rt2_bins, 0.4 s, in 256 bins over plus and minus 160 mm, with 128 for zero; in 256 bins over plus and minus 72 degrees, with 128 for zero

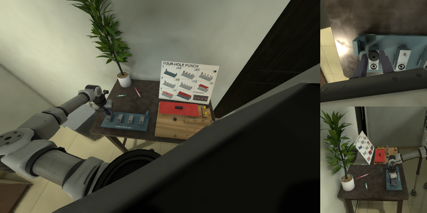R 783 90 60, 0 0 -100, -34 -94 0, 31. Camera 235 -35 703, 53 -28 -80, -47 -88 0

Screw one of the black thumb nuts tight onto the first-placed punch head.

0 128 128 138 128 128 193 184
